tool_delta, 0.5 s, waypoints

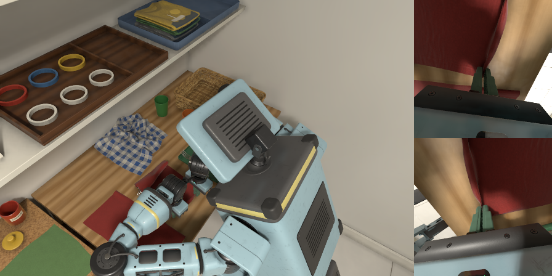R 31 1054 636, -3 100 3, -75 -4 66, 2. L -63 1053 534, -3 100 2, 76 4 -65, 6. Base. Camera 1867, 5 74 67, 100 -7 0

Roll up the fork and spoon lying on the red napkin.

R500504487500500500498 L499497486501501500501
